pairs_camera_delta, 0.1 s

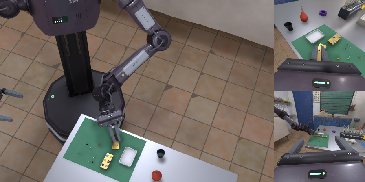R -491 65 1571, 97 23 0, -18 76 -62, 110. L -89 208 1707, 29 95 9, -93 30 -21, 10. Camera 1598, 2 -53 -85

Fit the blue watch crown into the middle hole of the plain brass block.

R: position x=+0 y=+0 z=+0 rotation rx=-0.1 ry=+0.0 rz=+0.0 | L: position x=+0 y=-5 z=-7 rotation rx=-0.1 ry=-0.1 rz=+0.0
